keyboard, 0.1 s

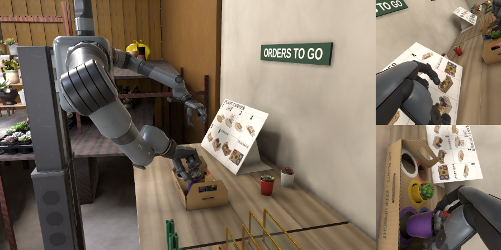R 20 429 897, 51 84 -19, 50 -11 86, 31, tips 17 13 124, 26 75 125, 6 45 64, -13 42 57. L 51 375 1395, 19 95 -24, -72 30 62, 39, tips 17 -9 116, 27 -84 117, 6 -43 74, -13 -40 67. Base. Camera 540, 0 26 96, 100 1 0

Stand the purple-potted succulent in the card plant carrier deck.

R> f10 x15 thumb -1 -1 0 L> x1
